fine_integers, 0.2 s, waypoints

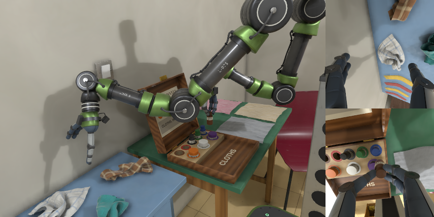R 390 77 932, 0 0 -100, 8 -100 0, 13, tips 0 -15 145, 12 16 147, -12 15 146. L 532 686 973, 33 34 -88, -94 6 -33, 126, tips 0 75 145, 12 -74 147, -12 -74 147. Base. Camera -220 949 1357, 69 -63 -34, -70 -71 -10
39003,7734,93153,31351,1194,6,1336,0,-1506,14467,1151,1560,14675,-1152,1520,14634,53219,68604,97279,-18669,18698,106,12610,0,7519,14542,1151,-7410,14652,-1151,-7410,14652,0,0,0

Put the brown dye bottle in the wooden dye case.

38445,13230,93199,31432,933,15,0,0,-705,14166,1151,614,14326,-1152,694,14349,53212,68603,97281,-18659,18689,100,12610,0,7519,14542,1151,-7410,14652,-1152,-7410,14652,-1,1,0
